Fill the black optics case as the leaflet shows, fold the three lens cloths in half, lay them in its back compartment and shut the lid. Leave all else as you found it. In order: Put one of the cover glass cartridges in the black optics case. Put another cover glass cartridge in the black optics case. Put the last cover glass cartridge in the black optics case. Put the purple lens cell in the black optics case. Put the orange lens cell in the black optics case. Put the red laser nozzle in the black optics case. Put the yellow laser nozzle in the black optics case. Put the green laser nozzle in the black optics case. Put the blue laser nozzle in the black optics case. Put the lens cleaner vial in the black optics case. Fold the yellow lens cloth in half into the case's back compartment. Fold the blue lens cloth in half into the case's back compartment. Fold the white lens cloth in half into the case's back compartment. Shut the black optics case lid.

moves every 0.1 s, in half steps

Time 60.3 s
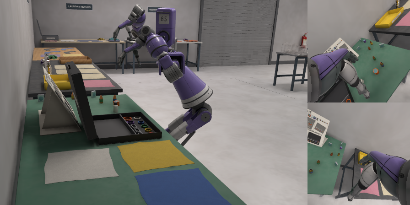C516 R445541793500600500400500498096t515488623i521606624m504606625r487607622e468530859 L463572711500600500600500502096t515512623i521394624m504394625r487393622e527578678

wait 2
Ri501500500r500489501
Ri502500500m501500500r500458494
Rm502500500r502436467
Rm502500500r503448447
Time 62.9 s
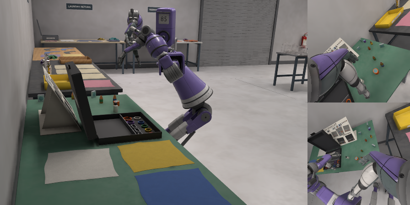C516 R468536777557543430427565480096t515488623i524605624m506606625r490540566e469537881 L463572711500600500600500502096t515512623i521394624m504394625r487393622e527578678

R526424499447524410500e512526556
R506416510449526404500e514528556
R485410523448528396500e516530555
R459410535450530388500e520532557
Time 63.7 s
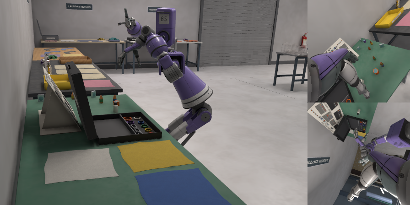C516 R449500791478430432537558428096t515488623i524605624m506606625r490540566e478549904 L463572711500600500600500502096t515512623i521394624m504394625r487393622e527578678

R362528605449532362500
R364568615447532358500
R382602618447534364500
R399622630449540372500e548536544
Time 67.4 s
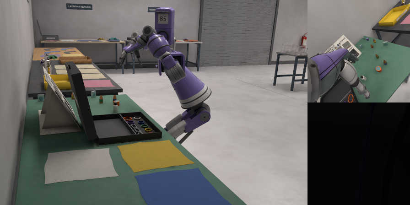C516 R436595942500600500433500426096t515488623i524605624m506606625r490540566e504577925 L466572704499600500600501509096t515512623i521394624m504394625r487393622e531578674

B531516563
B531516564
B528514557
B522511546
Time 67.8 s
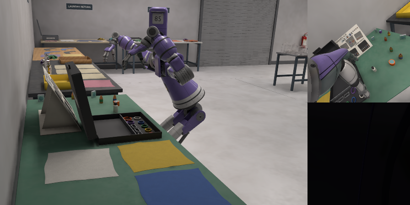C516 R400595911500600500447500415096t515488623i524605624m506606625r490540566e470576907 L472573682500600500596500527096t515512623i521394624m504394625r487393622e543578665

B514507529
B505503511
B500500503
B500500501
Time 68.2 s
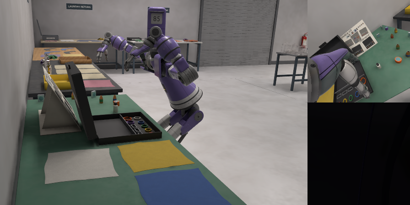C516 R391595901500600500452500412096t515488623i524605624m506606625r490540566e461577901 L476573676500600500595500532096t515512623i521394624m504394625r487393622e547578663

B502501503
B503501505
B504501507
B504502509
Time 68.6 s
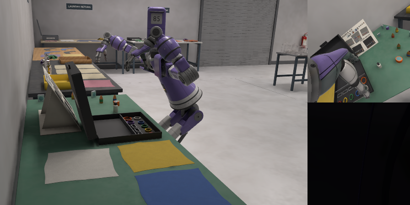C516 R389595898500600500453500412096t515488623i524605624m506606625r490540566e459577899 L476573675500600500594500534096t515512623i521394624m504394625r487393622e547578663

B505503510
B506503511
B506503512
B506503514
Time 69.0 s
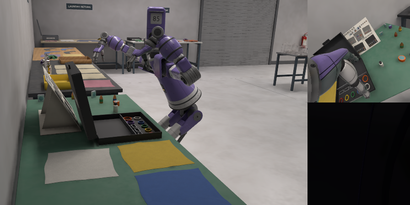C516 R383595892500600500456500410096t515488623i524605624m506606625r490540566e454577895 L478573671500600500593500537096t515512623i521394624m504394625r487393622e550578662

B507503515
B508503515
B508503515
B508504517
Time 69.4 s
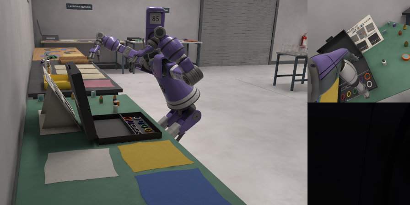C516 R376595883500600500460500408096t515488623i524605624m506606625r490540566e446577889 L481573667500600500591500541096t515512623i521394624m504394625r487393622e553578661

B508504518
B509504517
B509504518
B509504518
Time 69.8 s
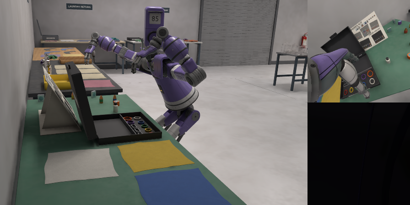C516 R369595872500600500465500406096t515488623i524605624m506606625r490540566e438577882 L485572662500600500589500546096t515512623i521394624m504394625r487393622e557578659

B509504518
B509504518
B508504517
B508504517
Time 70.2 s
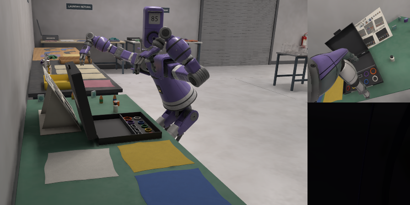C516 R362595860500600500470500405096t515488623i524605624m506606625r490540566e431577874 L489573657500600500587500550096t515512623i521394624m504394625r487393622e561578658

B508504517
B508504516
B508504515
B507503513
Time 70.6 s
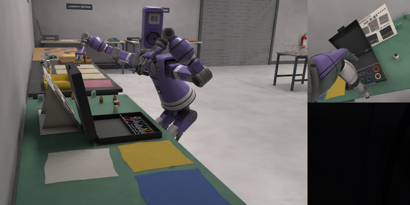C516 R356595849500600500475500403096t515488623i524605624m506606625r490540566e424577866 L493572652500600500584500554096t515512623i521394624m504394625r487393622e565578657

B506503513
B505502512
B505502511
B505502509
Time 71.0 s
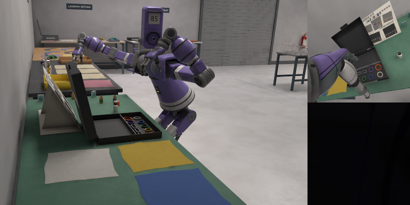C516 R352595841500600500478500402096t515488623i524605624m506606625r490540566e420577861 L496572649500600500582500557096t515512623i521394624m504394625r487393622e568578657

B504502507
B503502506
B502501505
B502501504
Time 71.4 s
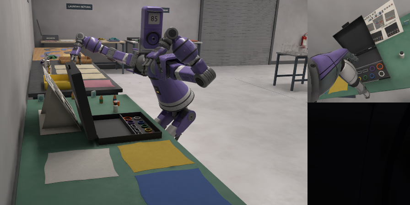C516 R350595837500600500480500402096t515488623i524605624m506606625r490540566e417577858 L498573647500600500581500559096t515512623i521394624m504394625r487393622e569578656

hold
hold
hold
hold
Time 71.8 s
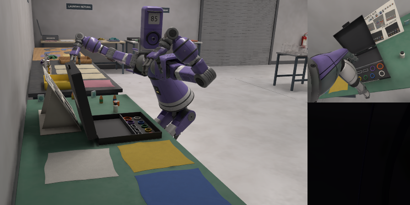C516 R350595836500600500481500402096t515488623i524605624m506606625r490540566e417577857 L498572647500600500581500559096t515512623i521394624m504394625r487393622e569578656

hold
hold
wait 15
B500502500
B500508500
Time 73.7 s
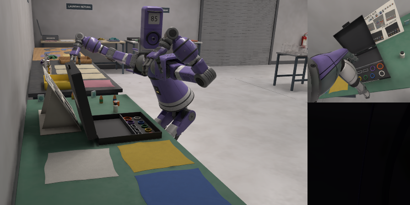C516 R350596836500600500481500402096t515488623i524605624m506606625r490540566e417577857 L498572647500600500581500559096t515512623i521394624m504394625r487393622e570578656

B500516500
B500524500
B500529500
B500531500
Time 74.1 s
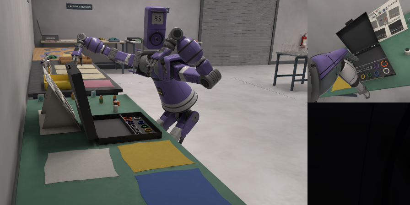C516 R356595827500600500481500402096t515488623i524605624m506606625r490540566e422577849 L504572638500600500581500559096t515512623i521394624m504394625r487393622e575578649

B500529500
B500524500
B500516500
B500507500
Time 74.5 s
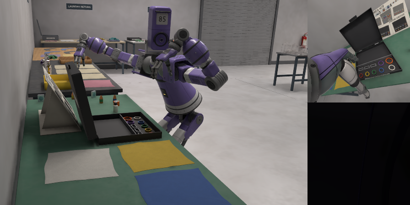C516 R362595819500600500481500402096t515488623i524605624m506606625r490540566e428577841 L510573631500600500581500559096t515512623i521394624m504394625r487393622e581578640

B503501506
B508498520
B515498536
B522499550
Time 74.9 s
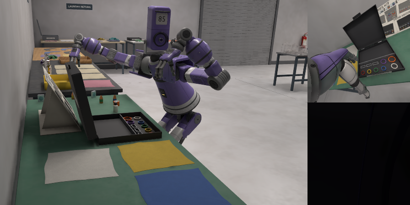C516 R354595806500600500488500401096t515488623i524605624m506606625r490540566e421577834 L515572628500600500576500565096t515512623i521394624m504394625r487393622e585578642

B526500560
B529500569
B531500572
B531500571
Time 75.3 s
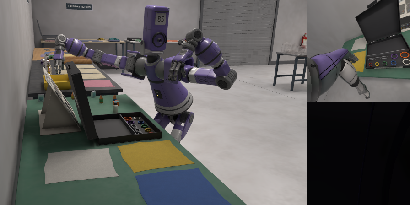C516 R337595762500600500508500400096t515488623i524605624m506606625r490540566e399577805 L531572621500600500562500579096t515512623i521394624m504394625r487393622e596578648

B528500564
B523500554
B516500540
B510499526
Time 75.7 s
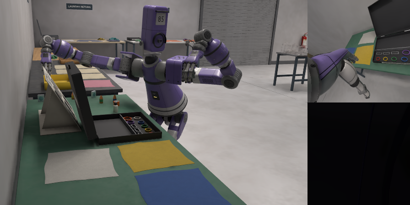C516 R331595728500600500523500403096t515488623i524605624m506606625r490540566e385576777 L544573617500600500549500587096t515512623i521394624m504394625r487393622e605578654

hold
hold
hold
hold
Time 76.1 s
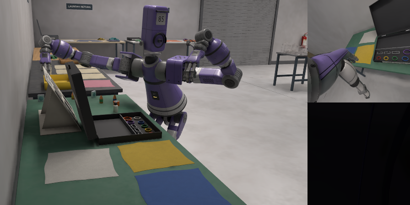C516 R331595727500600500523500403096t515488623i524605624m506606625r490540566e383577774 L545572618500600500549500587096t515512623i521394624m504394625r487393622e606578655

hold
hold
hold
R500502500i500498501
R496510500500500502500t500506501i500491501m500494500
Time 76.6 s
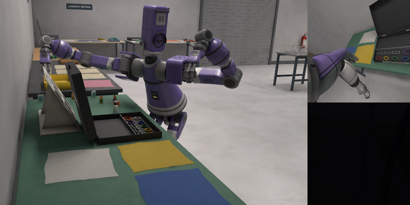C516 R331595727500600500523500403096t515488623i524605624m506606625r490540566e383577774 L545572617500600500549500587096t515512623i521394624m504394625r487393622e606578655

R490520500498500504500t500511501i500486501m500488500
R484532503498500508500t500511501i500488500m500488500
R478544503498502510500t500513500i500490500m500488500
R472556503496502512500t500512500i500489500m500488500
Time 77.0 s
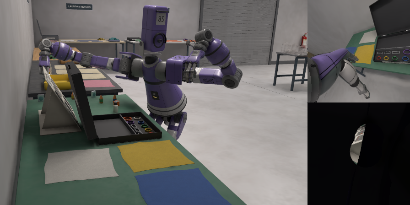C516 R328602727495600499523501403076t515500624i524590625m506593625r490540566e384578776 L545572617500600500549500587096t515512623i521394624m504394625r487393622e606578655

R468562501497500514500t500513500i500488500m500488500
R472560503496500512500t500513500i500489500m500488500
R476550501496502510500t500504500i500499500m500498500
R480538503498502510500t501516498i499493499m500493498r500500498
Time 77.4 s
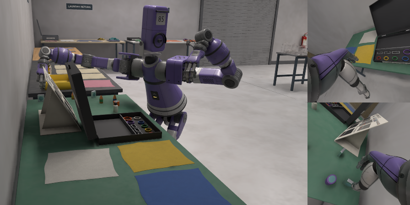C516 R321614727486599497522500403049t515515624i524578626m506580625r490540566e385580778 L545572617500600500549500587096t515512623i521394624m504394625r487393622e606578655

R488526502498500506500t500501500i500498500m500496500r500500499
R494514500t500502500i500497500
R498504500500500502500t500506499i500496499m500497500
R500500500t501521496i499489498m500491498r500501498
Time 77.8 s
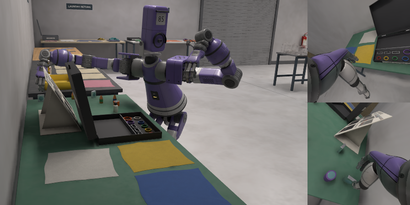C516 R320618727483599496522500403040t515520624i523574625m506576625r490540565e385580779 L545572617500600500549500587096t515512623i521394624m504394625r487393622e606578655

Rt500499500i500501500m500499500r500500501
Rm500502501
Ri501507501
hold
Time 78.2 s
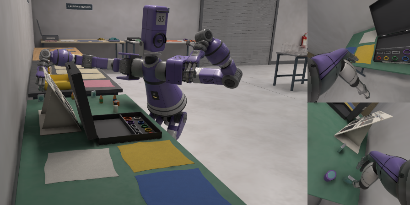C516 R320618727483598496522500403039t515520624i523575625m506575625r490540566e386580779 L545572617500600500549500587096t515512623i521394624m504394625r487393622e606578655

hold
R500504500
R498508500
R494514500
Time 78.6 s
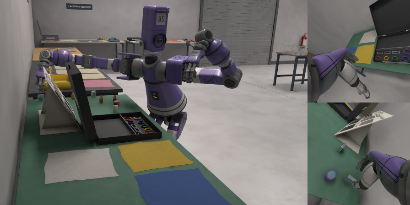C516 R320619727483598496522500403041t515519624i524575625m506575625r490540566e386580779 L545572617500600500549500587096t515512623i521394624m504394625r487393622e606578655

R492518500498498500500
R492522500
R492526502500498500500
R494528502
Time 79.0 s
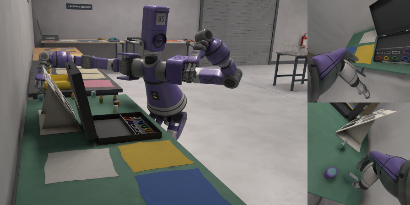C516 R318623728483598496523500403041t515519624i524575625m506575625r490540566e385580777 L545572617500600500549500587096t515512623i521394624m504394625r487393622e606578655

R496528500
R500526500
R500522500
R500516500
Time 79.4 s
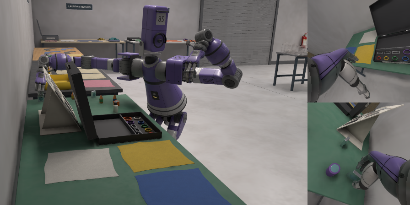C516 R317629728483598496524500403041t515519624i524575625m506575625r490540566e385581777 L545572617500600500549500587096t515512623i521394624m504394625r487393622e606578655

R500510500
hold
R500502500
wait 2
R500502500t500503500i500498500m500497500
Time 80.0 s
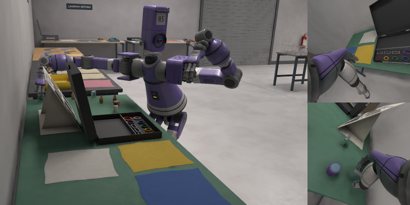C516 R317630728483598496524500403041t515519624i524575625m506575625r490540566e385581777 L545572617500600500549500587096t515512623i521394624m504394625r487393622e606578655

Rt500505500i500496500m500495500
R500504500i500496500m500495500
Rt500504500i500496500m500495500
R500502500t500503500i500496500m500495500
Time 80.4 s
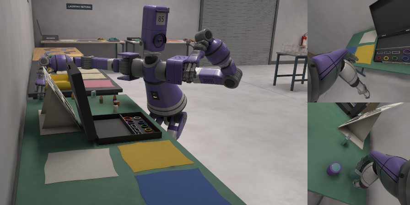C516 R317631728483598496524500403032t515524624i524571625m506570625r490540566e385581777 L545572617500600500549500587096t515512623i521394624m504394625r487393622e606578655

Rt500503500i500496500m500495500
Rt500503500i500496500m500495500
Rt500503500i500496500m500495500
Rt500503500i500496500m500495500
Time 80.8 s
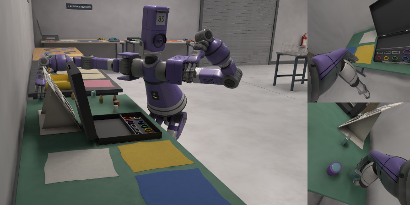C516 R317631728483598496524500403023t515527624i524566625m506564625r490540566e385581777 L545572617500600500549500587096t515512623i521394624m504394625r487393622e606578655

Rt500503500i500496500m500495500
Rt499503500i500496500m500495500
Rt499504500i500495500m500495500
Ri500495500m500495500
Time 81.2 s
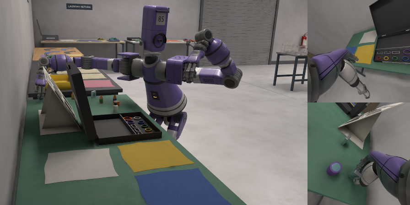C516 R317631728483598496524500403014t515530624i524561625m506557626r490540566e385581777 L545572617500600500549500587096t515512623i521394624m504394625r487393622e606578655

Rt500504500i500495500m500495500
Rt500499500i500495500m500500499
Ri500495500
hold
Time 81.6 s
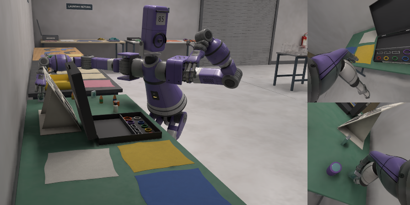C516 R317631728483598496524500403011t515530625i524556626m506556625r490540566e385581777 L545572617500600500549500587096t515512623i521394624m504394625r487393622e606578655

Rt501508498i499499499m500495499r500500499
Rt501515496i499497498m500493498r500500497
Rt502518495i499495497m500492497
R500498500t501515496r500500497
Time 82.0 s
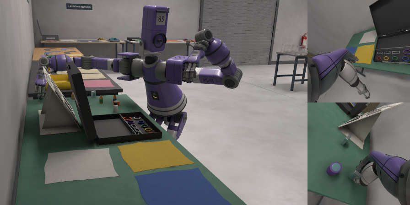C516 R317631728483598496524500403008t515533624i524556625m506555625r490540564e385581777 L545572617500600500549500587096t515512623i521394624m504394625r487393622e606578655

R500490500i498493497m499492496r500500497
R500476500
R502460500r500500497
R502448500
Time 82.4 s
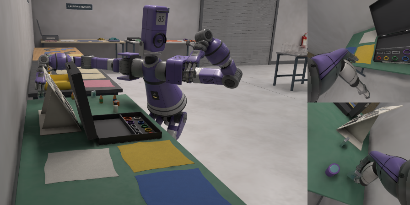C516 R317626728483598496524500403007t515533624i523556625m506555625r490540561e385581777 L545572617500600500549500587096t515512623i521394624m504394625r487393622e606578655

R508446502500506500500r500501497
R514452503500512500500
R526468507500520500500
R536488509500526498500i499494498r500501498e532514555 Le502500500
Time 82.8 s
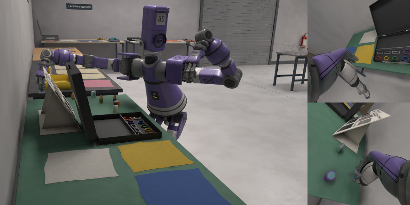C516 R321617729483598497515500401007t515533624i523556625m506555625r490541558e387580782 L545572617500600500549500587096t515512623i521394624m504394625r487393622e606578655

R540496509500532498500
R540498509500532500500
R542498508500532500500
R542498508498530500500
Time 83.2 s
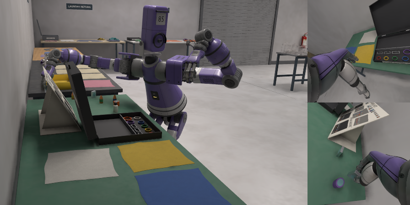C516 R329616731483598502492500400007t515533624i523556625m506555625r490542556e396583794 L545572617500600500549500587096t515512623i521394624m504394625r487393622e606578655

R542498508498530500500
R540498509500530498500
R540498511500532498500
R538498509498532500500e535506531
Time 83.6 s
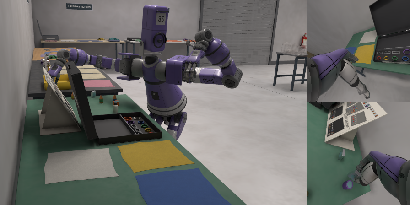C516 R338616733483598505469500405007t515533624i523556625m506555625r490542556e404583802 L545572617500600500548500587096t515512623i521394624m504394625r487393622e606578655

R536500509500528500500
R530500507500522498500
R522498505500516498500
R516498503500512498500t500513496m500491496r500501499
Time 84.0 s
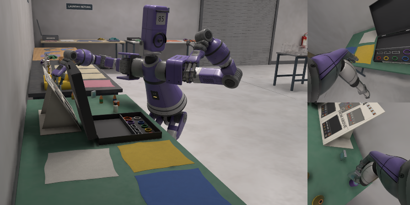C516 R345615734485599508453500412007t515533624i523556625m506555625r490542556e409583807 L545573617500600500549500587096t515512623i521394624m504394625r487393622e606578656

hold
R502500500500502500500
R500500500
hold
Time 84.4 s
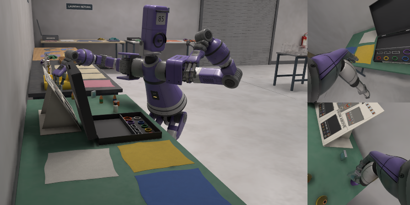C516 R346615735485599508450500413007t515533624i523556625m507555625r490543555e410583807 L545572617500600500549500587096t515512623i521394624m504394625r487393622e606578656

hold
hold
R500496500e502486502 L500496500
R500484500e506448506 L500484500e500486500
R500470500e510416508 L502470502e500472502
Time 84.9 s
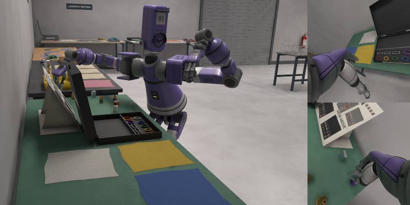C516 R346614735485599508451500413007t515533624i523556625m507555625r490543555e411579808 L545571617500600500548500587096t515512623i521394624m504394625r487393622e606576655

R500456500e510406504 L502456502e502456504
R500454500498500502500e508422502 L500454502498500500500e502454504
R500460500e506436502 L498460500e502460504
R500466500m499490495e502446502 L500468500e502466504
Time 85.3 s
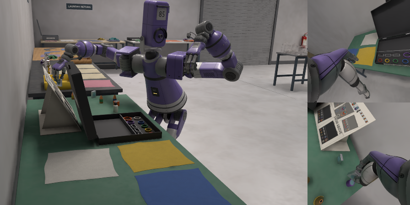C516 R346605735484598508451499413007t515533624i523556625m507555625r490543555e412562808 L545562618500600499549501587096t515512623i521394624m504394625r487393622e606567656

R500462500e502442500 L502462500e502460506
R500462500e500444500 L500462500e502460506
R500462502e500444500 L500462500e504458506
R500458500e500438500 L500458500e504452508
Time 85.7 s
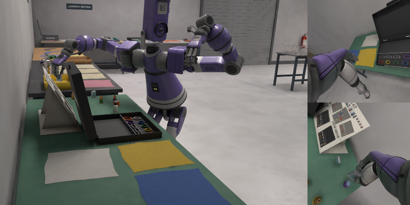C516 R346597735484599507451499413007t515533624i523556625m507554625r490543555e412550808 L545554618500600499548501587096t515512623i521394624m504394625r487393622e607558657

R500456500e500432498 L500456500e504450510
R500458500t499513496i500495498e500434498 L500458500e504450510
R500470500e498438498 L500470498e504460508
R500484500502500500500e496448496 L498484498502500500500e504474506
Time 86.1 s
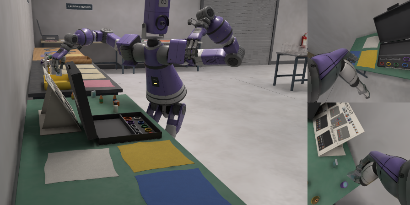C516 R346588735484599508451499413007t515533624i524556625m508555625r490543555e412536808 L545545618500600499548501587096t515512623i521394624m504394625r487393622e608548659

Re498470494 L498500498
hold
hold
Rt500513496i499496499m498489494
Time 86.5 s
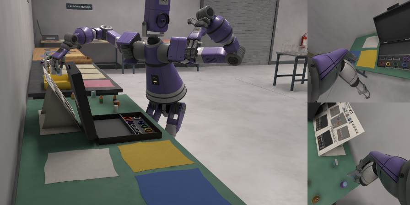C516 R346588735485598509451500413007t515533624i524556625m508555625r490543555e412532807 L545545617500600500549500587096t515512623i521394624m504394625r487393622e608547659

hold
B499502500
R500500500 B498506502
B496512504
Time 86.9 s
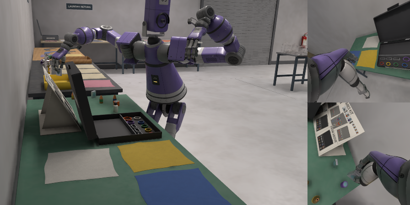C516 R346588734485598508451500413007t515533624i524556625m507554625r490543555e413532807 L546545617500600500548500588096t515512623i521394624m504394625r487393622e609547660

B493519506
L504500498 B491525508
B489529510
B488532511
